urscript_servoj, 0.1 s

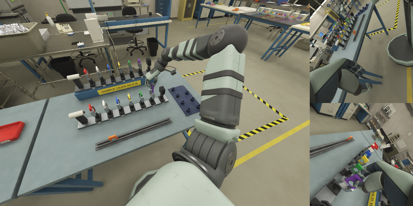R joints 149 39 -10 87 -18 -55 -87, 493 -359 172, 2 -2 -100, 33 94 -1, 4, tips 13 31 105, 20 47 105, 6 48 105, -8 36 47. L joints 157 26 -90 115 -65 -47 -100, 197 481 159, -8 9 -99, -61 79 12, 30, tips 13 -18 104, 17 -60 105, 3 -60 105, -11 -61 103. Torso joints 713. Base. Head -41 50. Camera 111 -50 601, 48 -42 -77, -66 -75 0
servoj([2.6012, 0.6783, -0.1746, 1.5223, -0.3082, -0.9638, -1.5166]) # right
rq_move(242) # right
set_thumb([0.013, 0.031, 0.105]) # right
set_index([0.020, 0.047, 0.105]) # right
set_middle([0.006, 0.048, 0.105]) # right
set_ring([-0.008, 0.036, 0.047]) # right
servoj([2.7423, 0.4580, -1.5645, 2.0101, -1.1333, -0.8258, -1.7459]) # left
rq_move(161) # left
set_thumb([0.013, -0.018, 0.104]) # left
set_index([0.017, -0.060, 0.105]) # left
set_middle([0.003, -0.060, 0.105]) # left
set_ring([-0.011, -0.061, 0.103]) # left
set_torso([0.713])
set_base([0.000, 0.000, 0.0000])
set_head([-0.7152, 0.8796])

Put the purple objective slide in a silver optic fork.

servoj([2.5906, 0.6814, -0.1787, 1.5322, -0.3115, -0.9413, -1.5245]) # right
rq_move(255) # right
set_thumb([0.014, 0.039, 0.102]) # right
set_index([0.019, 0.042, 0.103]) # right
set_middle([0.005, 0.044, 0.103]) # right
servoj([2.7416, 0.4576, -1.5631, 2.0102, -1.1329, -0.8252, -1.7449]) # left
rq_move(162) # left
set_thumb([0.012, -0.018, 0.104]) # left
set_middle([0.003, -0.061, 0.106]) # left
set_ring([-0.011, -0.061, 0.102]) # left
set_base([0.000, 0.000, 0.0005])
